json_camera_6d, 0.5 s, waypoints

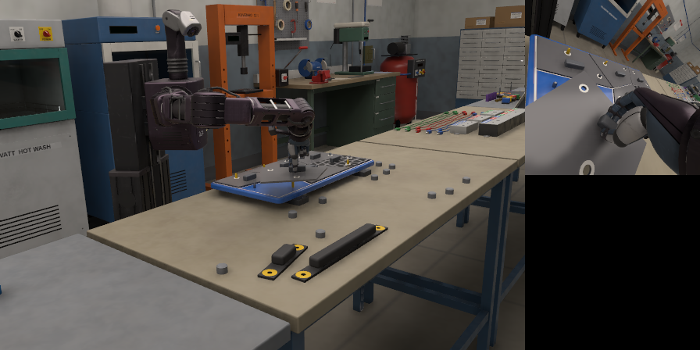R 95 -22 1465, 4 96 26, 0 -26 96, 13, tips 13 25 104, 20 52 105, 6 51 105, -9 36 47, -18 35 43. Base. Camera 468, -3 -96 -26
{"arm": {"position": [0.095, -0.022, 1.465], "rotation": [-0.999, 0.039, 0.006, -0.004, -0.264, 0.964], "gripper": 0.013, "thumb": [0.013, 0.025, 0.104], "index": [0.020, 0.052, 0.105], "middle": [0.006, 0.051, 0.105], "ring": [-0.009, 0.036, 0.047], "little": [-0.018, 0.035, 0.043]}, "base": [0.000, 0.000, 0.000]}

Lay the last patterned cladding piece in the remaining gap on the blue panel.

{"arm": {"position": [0.058, -0.026, 1.514], "rotation": [-0.789, 0.187, -0.585, -0.613, -0.187, 0.768], "gripper": 0.000, "thumb": [0.014, 0.039, 0.100], "index": [0.019, 0.046, 0.103], "middle": [0.005, 0.044, 0.102], "ring": [-0.009, 0.036, 0.046], "little": [-0.018, 0.034, 0.043]}, "base": [0.000, 0.000, 0.000]}
